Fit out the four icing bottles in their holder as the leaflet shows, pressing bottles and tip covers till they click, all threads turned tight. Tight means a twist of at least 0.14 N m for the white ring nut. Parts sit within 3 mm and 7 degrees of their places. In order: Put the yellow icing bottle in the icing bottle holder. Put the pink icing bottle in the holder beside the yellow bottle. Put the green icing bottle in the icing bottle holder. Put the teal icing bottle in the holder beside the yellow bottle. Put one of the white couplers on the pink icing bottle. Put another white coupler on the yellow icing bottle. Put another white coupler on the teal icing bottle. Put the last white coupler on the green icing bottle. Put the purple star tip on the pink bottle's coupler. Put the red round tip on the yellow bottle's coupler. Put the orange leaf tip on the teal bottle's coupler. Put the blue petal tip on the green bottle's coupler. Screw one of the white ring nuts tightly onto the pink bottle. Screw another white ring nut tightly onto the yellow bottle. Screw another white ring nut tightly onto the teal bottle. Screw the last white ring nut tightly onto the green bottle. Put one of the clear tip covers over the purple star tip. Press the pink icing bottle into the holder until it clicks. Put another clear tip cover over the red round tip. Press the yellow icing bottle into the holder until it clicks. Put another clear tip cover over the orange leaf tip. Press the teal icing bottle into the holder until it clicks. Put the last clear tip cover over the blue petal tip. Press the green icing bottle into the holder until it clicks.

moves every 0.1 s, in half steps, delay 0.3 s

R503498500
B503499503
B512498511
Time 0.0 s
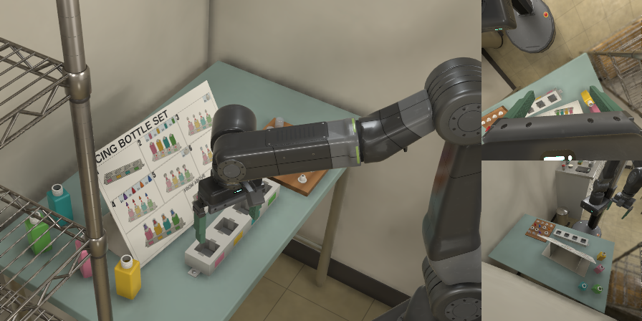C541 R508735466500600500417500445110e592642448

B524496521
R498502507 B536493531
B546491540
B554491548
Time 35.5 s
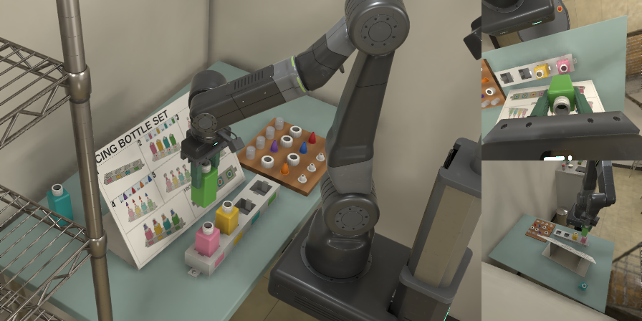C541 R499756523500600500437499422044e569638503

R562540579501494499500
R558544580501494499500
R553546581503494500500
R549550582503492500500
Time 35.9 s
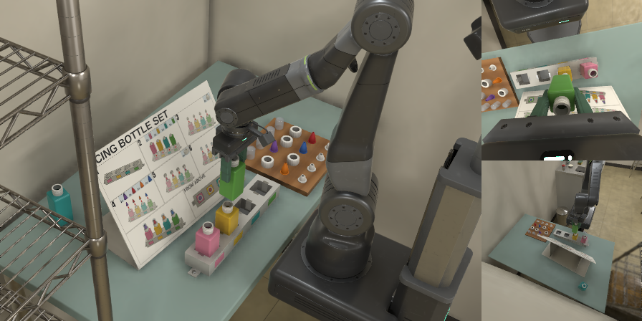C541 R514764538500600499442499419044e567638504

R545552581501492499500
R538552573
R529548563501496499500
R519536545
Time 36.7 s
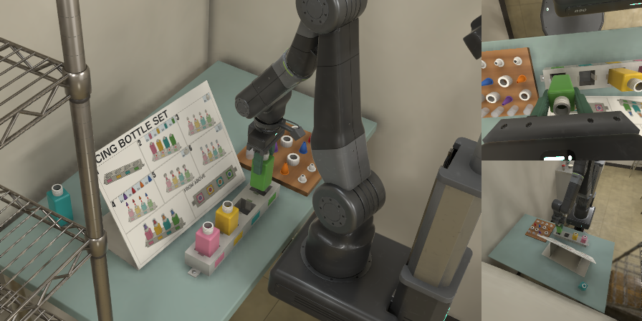C541 R532784567500600500448500415044e549644527

hold
hold
hold
R499500499
hold
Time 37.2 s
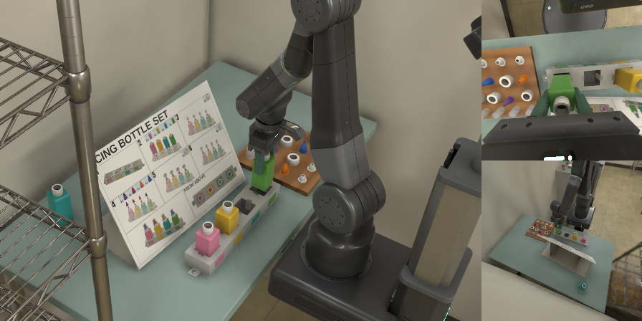C541 R532785568500600500448500415044e548644528

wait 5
R500504497
R500510497
R500516497
R501520499
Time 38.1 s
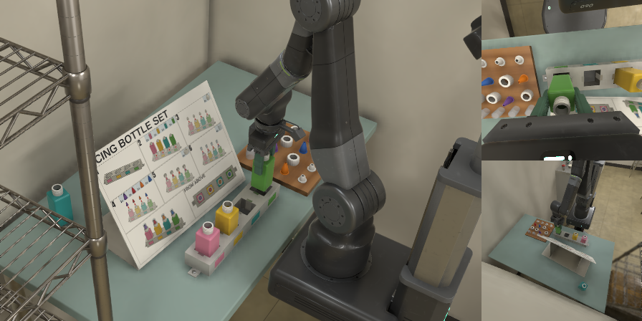C541 R532785568500600500448500415044e547644528

R501526499
R501530499
R499530499
R499526499
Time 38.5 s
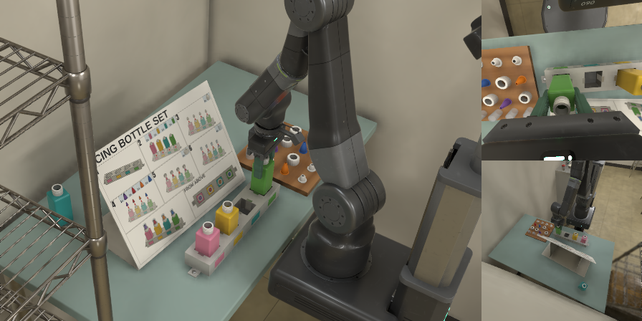C541 R532789568500600500448500415044e543647532

R501520499
R501516499
R501512499
R500514497
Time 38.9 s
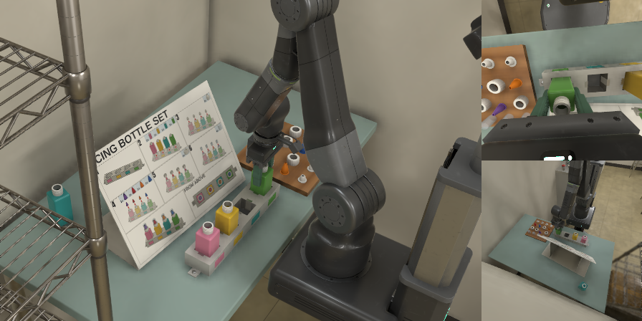C541 R532796568500600500448500415044e538650538

hold
hold
hold
R501508499
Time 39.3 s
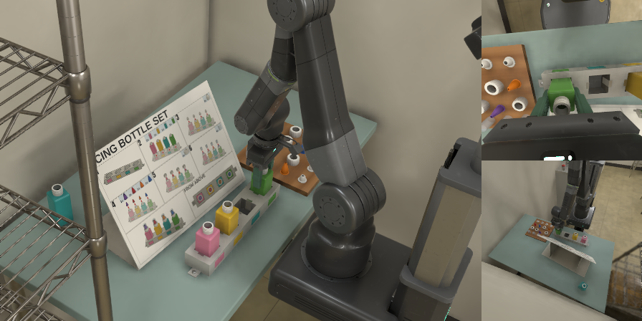C541 R532796568500600500448500415044e538650538

R501502499
R500498497
R500494497
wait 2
R500494497500500500518
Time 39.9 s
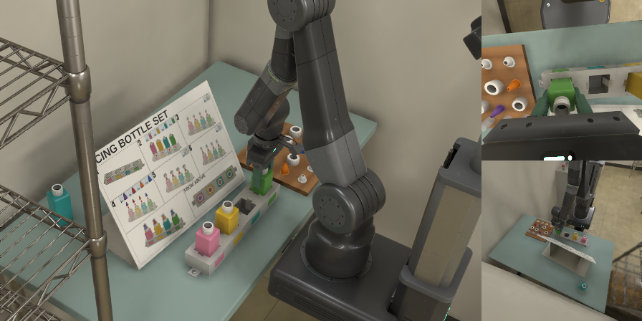C541 R532796568500600500448500415044e538650538

hold
hold
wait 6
R500498500
hold
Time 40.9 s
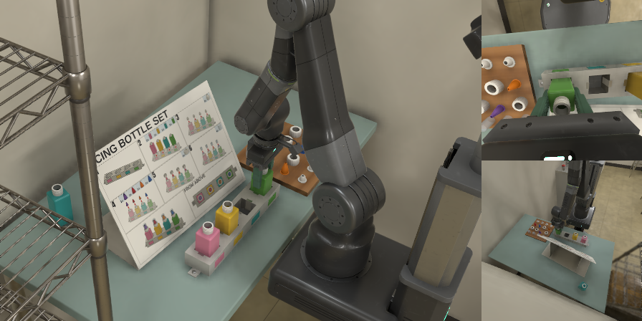C541 R532796567500600500448500415060e538650537

hold
hold
R501480499
R501460499
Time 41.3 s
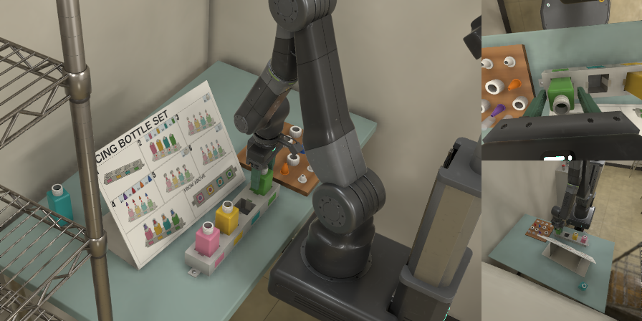C541 R532796568500600500448500415062e538650537

R501442499
R497432497
R483428493500496500500
R465432491500490500500
R444432488500482500500
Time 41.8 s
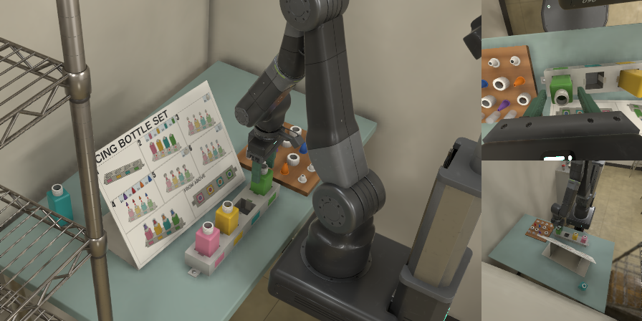C541 R532786568500600500448500415062e548644527

R429430486500476500500
R423432483500474500500
R420436483499476501500
R417440482499476501500
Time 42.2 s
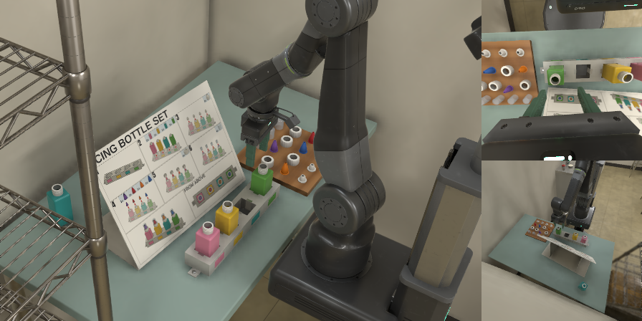C541 R522771566500600500456500410062e556640516

R415442482500474500500
R413446481500474500500
R410448481499476501500
R410452481499476501500
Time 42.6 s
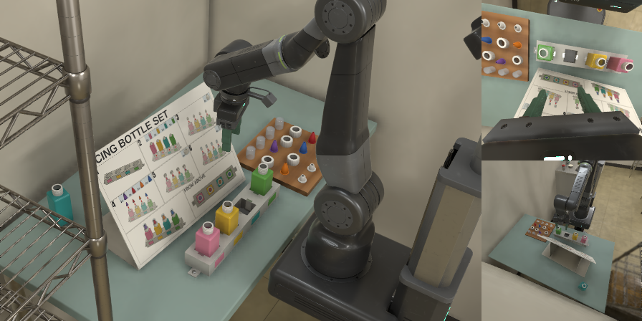C541 R505757562500600500474500403062e556640512

R408456481499474501500
R406460479500474500500
R405464480500476500500
R403468479499476501500
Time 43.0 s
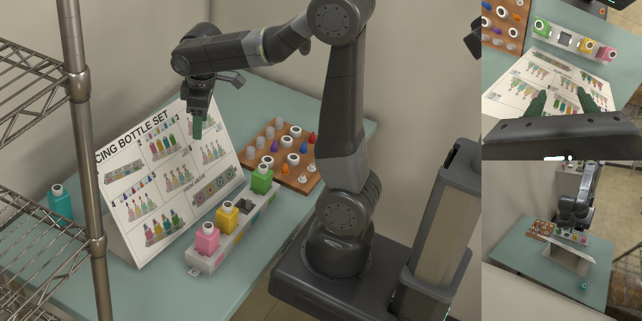C541 R485746558500600500493500400062e550641512

R403474479499474501500
R401482479500474500500
R401490479500476500500
R401502479499476501500
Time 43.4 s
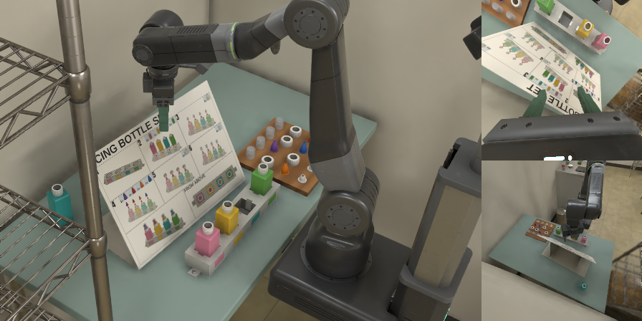C541 R464739553500600500512500401062e538645513

R401512479500476503500
R403524479500474503500
R409536479500474500500
R416550481500476500500
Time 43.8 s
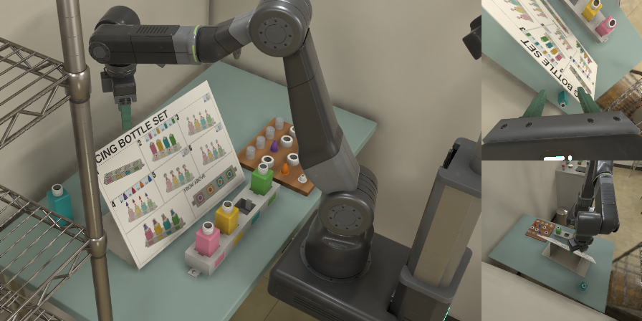C541 R442738549501600499530499405062e521652514

R423564483500476503500
R434574486500476503500
R444582488500474503500
R452590489501474501500
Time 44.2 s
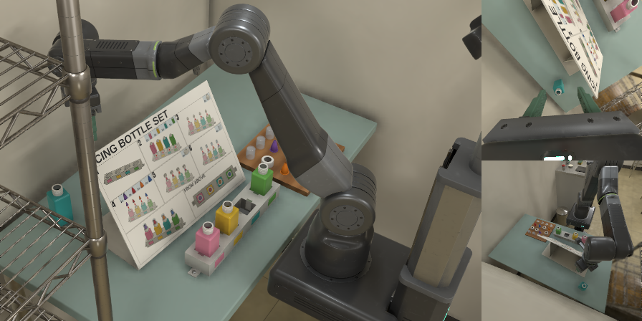C541 R422747544501600500548499412062e504664514

R461592492500476500500
R471584494499480501500
R479574497500486503500
R487552498
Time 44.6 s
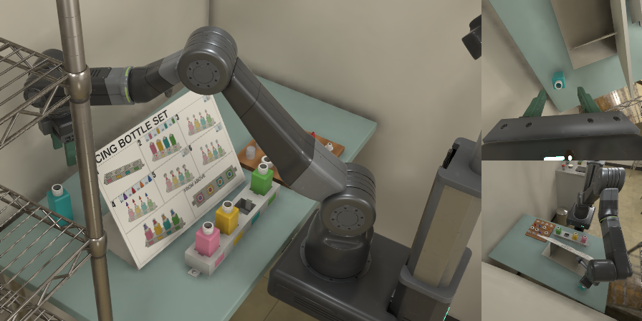C541 R410766542501600500563500423062e491677514

R494534500
R500514500
R503504500
hold
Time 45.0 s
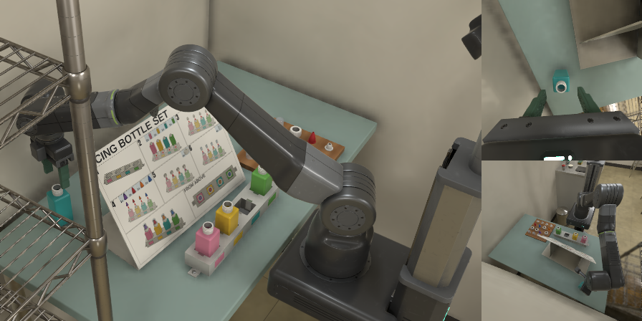C541 R406780541500600500570500428062e486684514

hold
hold
hold
R503496500
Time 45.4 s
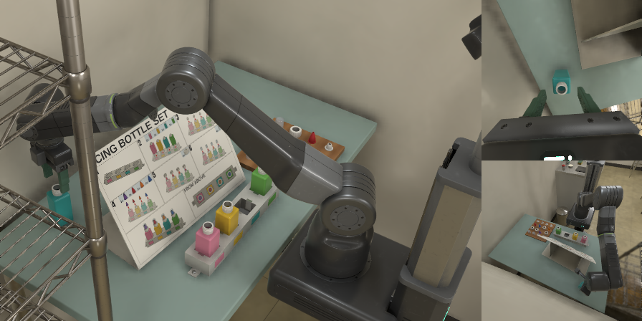C541 R405782541500600500570500428062e485684514

R504496502
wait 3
R503512500500504500500
R503526500500510500500
R503538500
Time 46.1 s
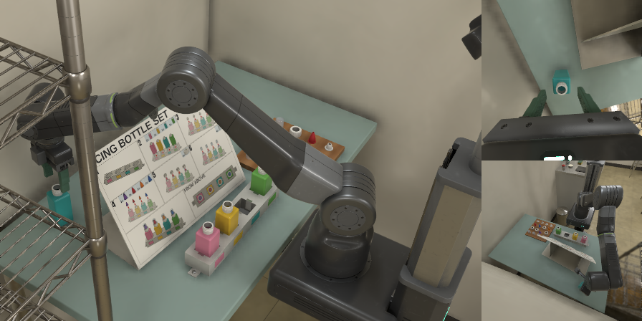C541 R406782541500600500570500428062e486683514

R503542500
R503542500
R501540501
R503536500
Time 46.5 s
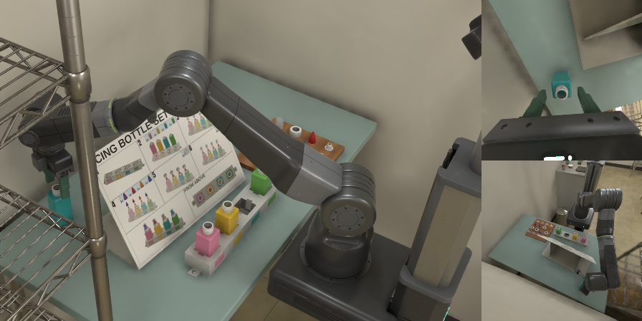C541 R406789541500600500566500425062e483687514

R503530500
R503514500
R503504500
hold
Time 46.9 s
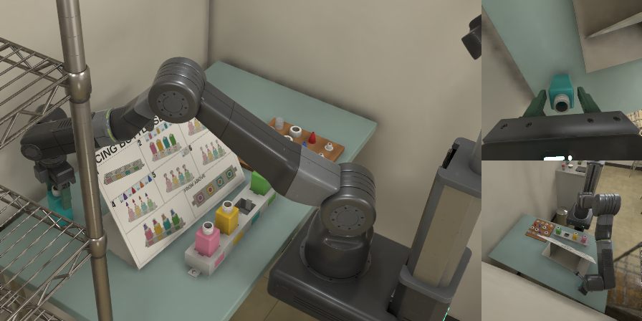C541 R406797541500600500566500425062e481691515

R501498501500502500460
R501498501500502500460
R503498500500500500460
hold
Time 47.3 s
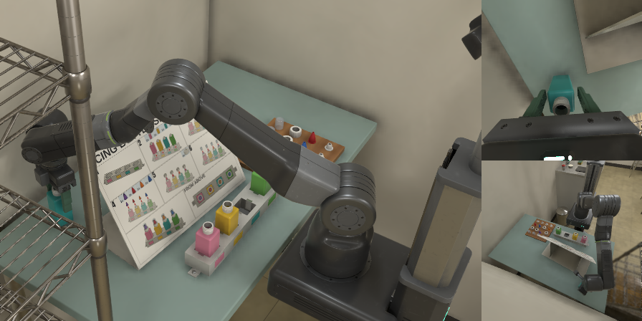C541 R406798541500600500566500425062e481691515

hold
R501498501500500500460
R501498501500500500490
R503498500500500500490
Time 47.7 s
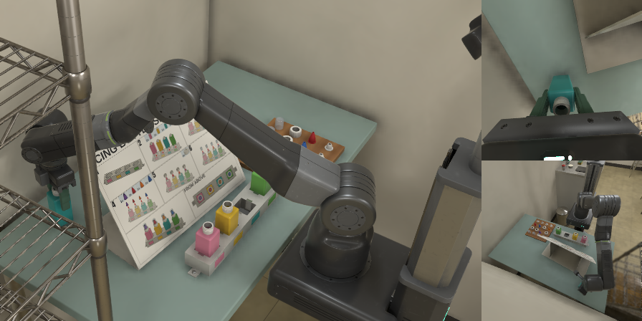C541 R406798541500600500566500425044e481691515

R503498500500500500490
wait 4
R503480500
R503456500
R503426500499504501500
R506404500499510501500
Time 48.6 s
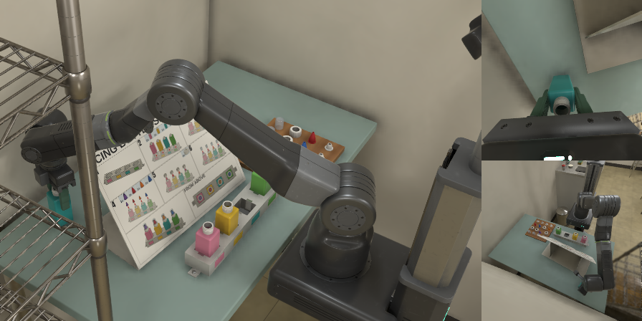C541 R406797541501600500566500425044e481691515

R513390502500516500500
R517388501500518500500
R521390503500520500500
R528392504500522500500
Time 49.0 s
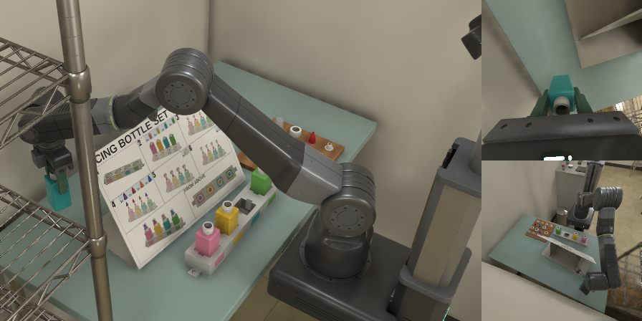C541 R407778541500600499561500421044e487682514

R537394505500522500500
R544396504500520500500
R552400504500520500500
R559404503500522500500
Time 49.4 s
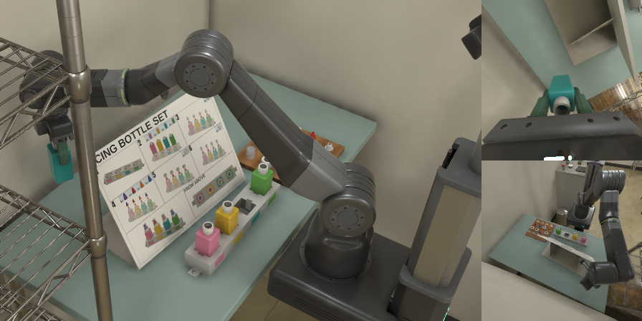C541 R412755542500600500548500412044e497670513

R568410504500522500500
R575416506499520499500
R583426506499520499500
R590436508500522500500
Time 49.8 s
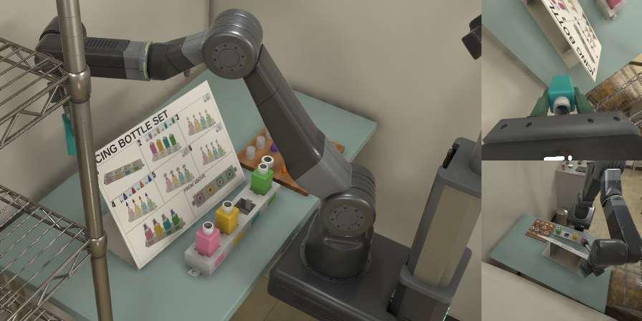C541 R424735542499600500533500406044e511658512

R599446509501522499500
R603458507501520499500
R607472506500520500500
R610486506500520500500
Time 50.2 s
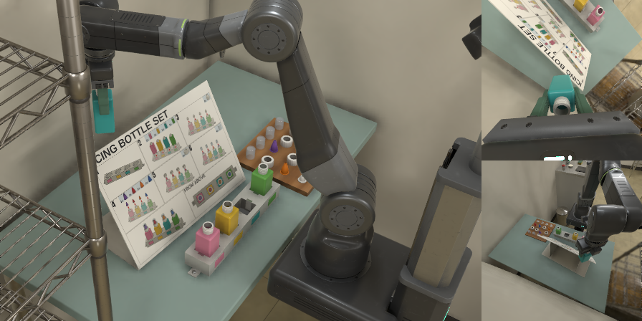C541 R443721544500600500517500402044e529648511

R611500508499522499500
R609514508499522499500
R606528508500520500500
R600540507500520500500
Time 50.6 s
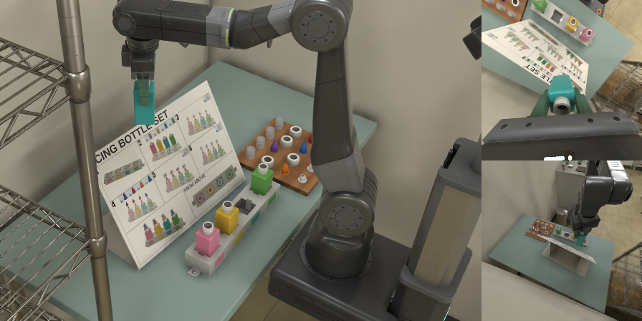C541 R466718545499600500502500400044e549641508

R596550508501522499500
R589560507501522499500
R583570503500520500500
R576576504499520499500
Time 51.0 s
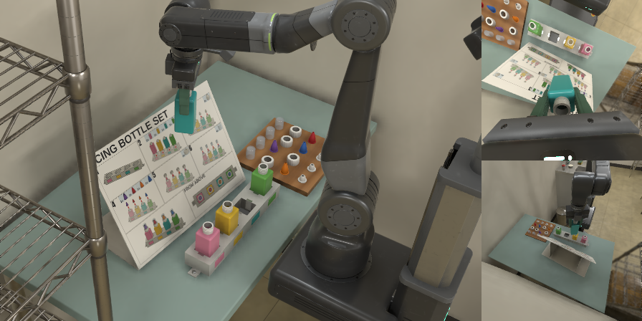C541 R488727547499600500486500401044e565638505

R569582505499520499500
R561588505501522499500
R554592503501522499500
R548594503500520500500
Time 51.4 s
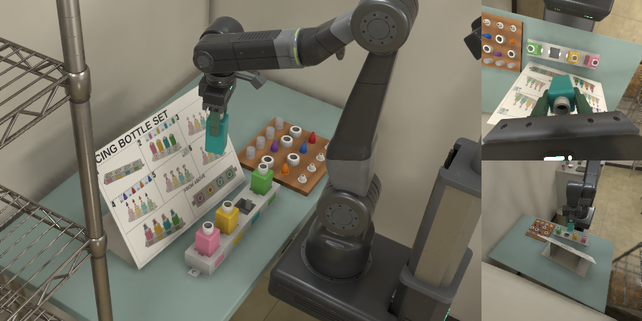C541 R504744548500600499471499404044e570638503

R542598502500520500500
R537598502500520500500
R531592502500516500500
R523580501500512500500
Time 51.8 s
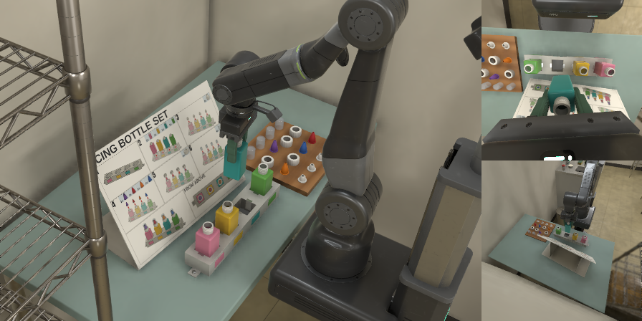C541 R515765549500600500456500410044e562639507

R516558499
R510536499
R506516500
hold
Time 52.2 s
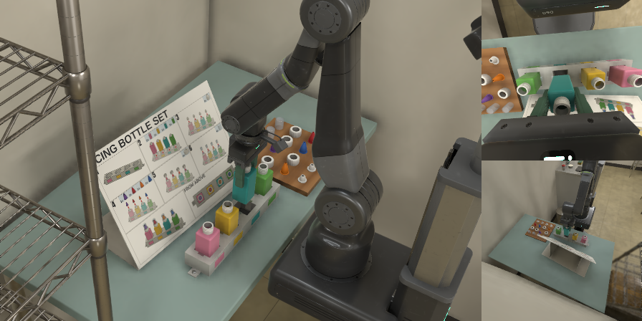C541 R520783550500600499448499415044e548642516

hold
hold
hold
hold
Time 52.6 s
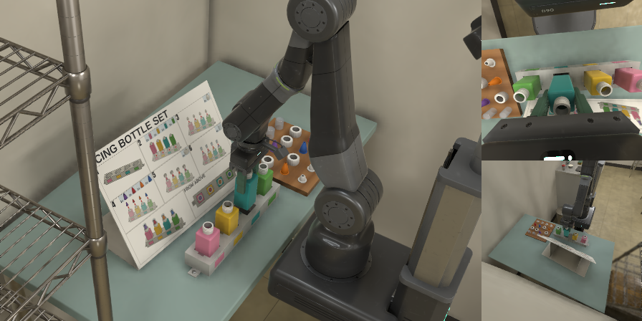C541 R521785550500600500448500415044e545643518

R499500499
R497500497
hold
hold
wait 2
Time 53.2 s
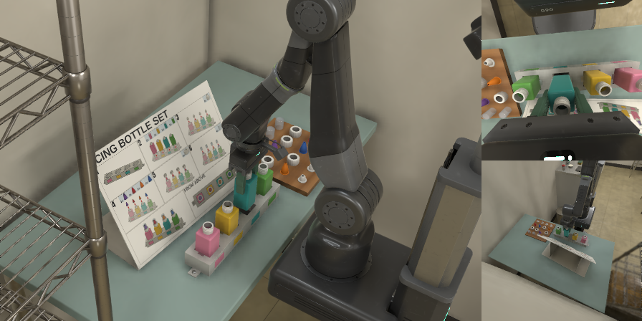C541 R520785549500600500448500415044e545643518

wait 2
R503504500500502500500
R506510500
R503516500
R501520499
R500526500
R501532499
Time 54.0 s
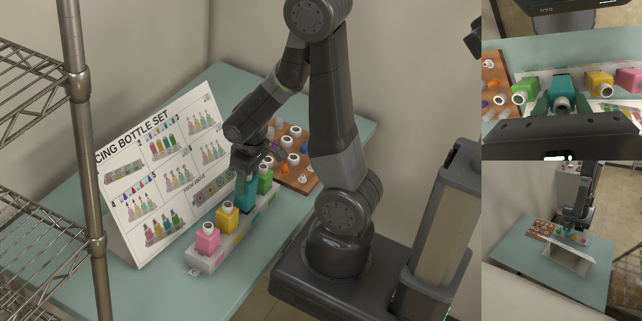C541 R521787550500600499447499415044e542644519

R500530500
R500524500
R501520499
R501516499
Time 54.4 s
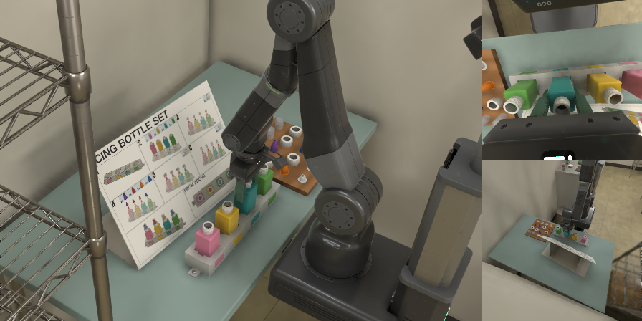C541 R521794550500600499447500415044e534648524

R501512499
R503514500
hold
hold
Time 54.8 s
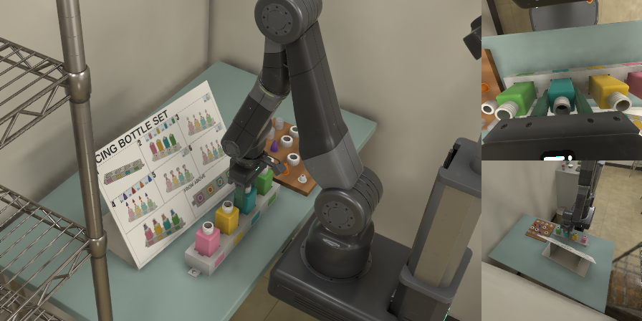C541 R521796549500600500447500415044e531649525

hold
R503508500
R503502500
R503498500
R503494500
R503492500
hold
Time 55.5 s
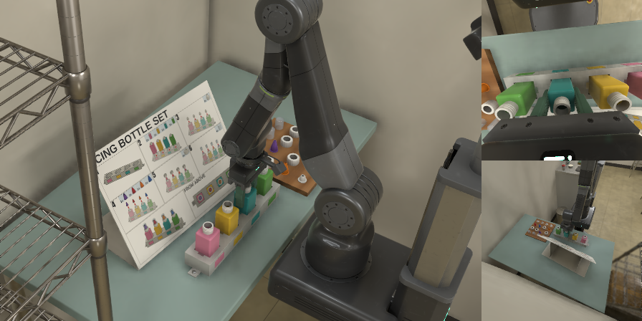C541 R521796549500600500447500415044e531649525

hold
R503494500500500500518
hold
hold
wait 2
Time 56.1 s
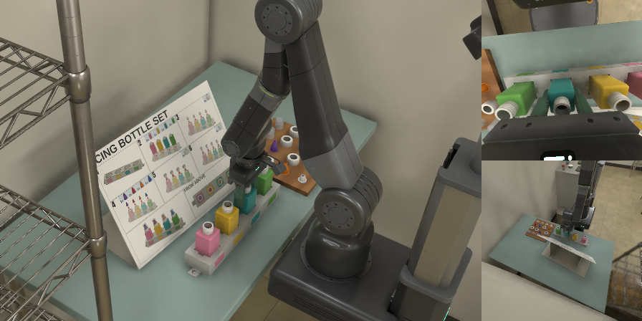C541 R521796549500600500447500415058e532649525

hold
R500482500
R500462500
R501442499
R504430502500500500466
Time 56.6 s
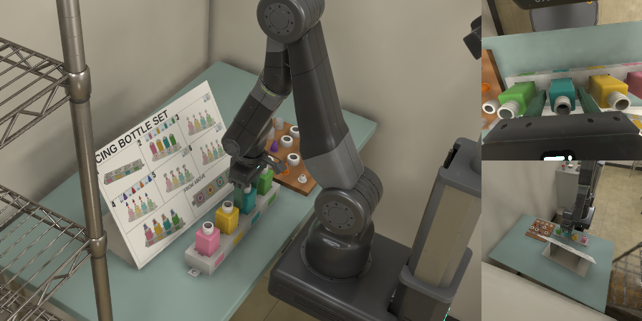C541 R521794550500600500447500415062e534648524

R518434514
R537450529
R557472549
R569490562
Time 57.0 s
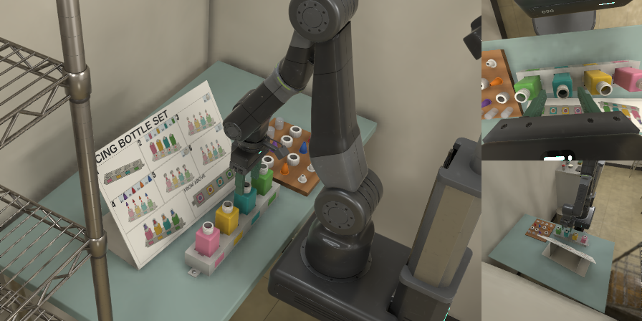C541 R522781551500600500447500415056e550641516

R575506567
R577516565501500499500
R576526564
R573534564
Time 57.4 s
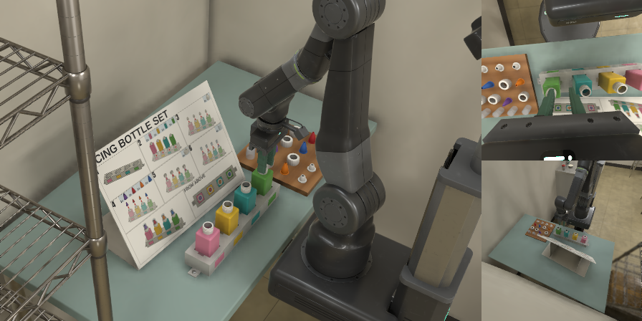C541 R536778563499600499447499415028e557641519

R570544561
R565552555
R553556547
R542554535
